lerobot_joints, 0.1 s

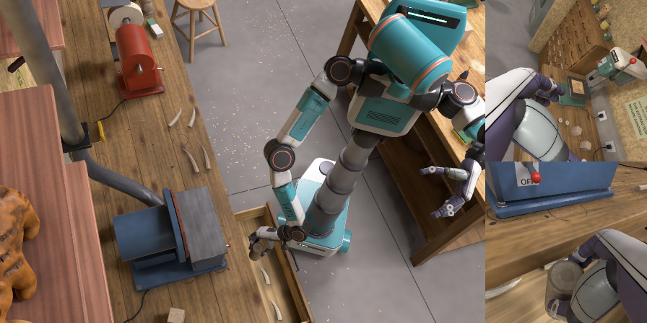R joints 48 25 -108 61 -149 79 12, 467 -302 130, 47 -17 -87, -35 -94 0, 38, tips 14 19 122, 20 72 123, 4 74 123, -13 65 119, -28 68 108. L joints 83 44 -35 123 70 -90 136, 473 75 881, 34 -88 -33, -80 -45 39, 93, tips 15 10 122, 21 -103 119, 4 -105 123, -13 -106 119, -28 -101 98. Torso joints 649. Camera 1107 -338 1897, -50 -6 -87, -25 97 8
{"right_j1.pos": 48.2, "right_j2.pos": 24.9, "right_j3.pos": -108.0, "right_j4.pos": 60.8, "right_j5.pos": -148.9, "right_j6.pos": 79.2, "right_j7.pos": 11.5, "right_grip.pos": 41, "right_thumb_x.pos": 13.8, "right_thumb_y.pos": 19.5, "right_thumb_z.pos": 122.1, "right_index_x.pos": 20.1, "right_index_y.pos": 71.9, "right_index_z.pos": 123.1, "right_middle_x.pos": 4.3, "right_middle_y.pos": 73.7, "right_middle_z.pos": 122.7, "right_ring_x.pos": -13.1, "right_ring_y.pos": 65.3, "right_ring_z.pos": 119.3, "right_little_x.pos": -27.8, "right_little_y.pos": 68.0, "right_little_z.pos": 107.8, "left_j1.pos": 82.9, "left_j2.pos": 43.5, "left_j3.pos": -35.3, "left_j4.pos": 123.4, "left_j5.pos": 70.1, "left_j6.pos": -90.5, "left_j7.pos": 136.2, "left_grip.pos": 100, "left_thumb_x.pos": 15.0, "left_thumb_y.pos": 9.7, "left_thumb_z.pos": 122.0, "left_index_x.pos": 21.3, "left_index_y.pos": -103.4, "left_index_z.pos": 119.1, "left_middle_x.pos": 4.0, "left_middle_y.pos": -104.9, "left_middle_z.pos": 122.9, "left_ring_x.pos": -12.6, "left_ring_y.pos": -105.6, "left_ring_z.pos": 119.4, "left_little_x.pos": -28.4, "left_little_y.pos": -101.5, "left_little_z.pos": 98.4, "t1.pos": 649.4}

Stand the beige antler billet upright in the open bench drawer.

{"right_j1.pos": 45.1, "right_j2.pos": 18.3, "right_j3.pos": -110.7, "right_j4.pos": 46.5, "right_j5.pos": -146.7, "right_j6.pos": 71.3, "right_j7.pos": 10.6, "right_grip.pos": 25, "right_thumb_x.pos": 20.8, "right_thumb_y.pos": 65.5, "right_thumb_z.pos": 99.2, "right_index_x.pos": 20.0, "right_index_y.pos": 41.3, "right_index_z.pos": 114.0, "right_middle_x.pos": 4.1, "right_middle_y.pos": 59.7, "right_middle_z.pos": 118.3, "right_ring_x.pos": -12.0, "right_ring_y.pos": 63.4, "right_ring_z.pos": 118.3, "right_little_x.pos": -27.7, "right_little_y.pos": 67.8, "right_little_z.pos": 107.8, "left_j1.pos": 82.9, "left_j2.pos": 43.6, "left_j3.pos": -35.3, "left_j4.pos": 123.5, "left_j5.pos": 70.2, "left_j6.pos": -90.4, "left_j7.pos": 136.2, "left_grip.pos": 100, "left_thumb_x.pos": 15.0, "left_thumb_y.pos": 9.7, "left_thumb_z.pos": 122.0, "left_index_x.pos": 21.3, "left_index_y.pos": -103.4, "left_index_z.pos": 119.1, "left_middle_x.pos": 4.0, "left_middle_y.pos": -104.9, "left_middle_z.pos": 122.9, "left_ring_x.pos": -12.6, "left_ring_y.pos": -105.6, "left_ring_z.pos": 119.4, "left_little_x.pos": -28.4, "left_little_y.pos": -101.5, "left_little_z.pos": 98.4, "t1.pos": 649.4}
